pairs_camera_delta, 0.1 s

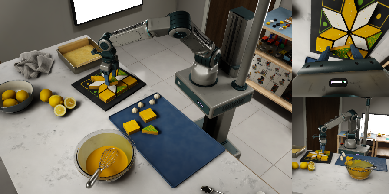R -183 -95 1477, -1 74 67, 36 -63 69, 66. Base. Camera 1004, 1 -74 -67

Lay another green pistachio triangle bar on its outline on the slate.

position x=-36 y=-28 z=+34 rotation rx=+0.0 ry=+5.6 rz=+5.7 grip=-2 | base forward=+0 left=+0 turn_left=+0.0
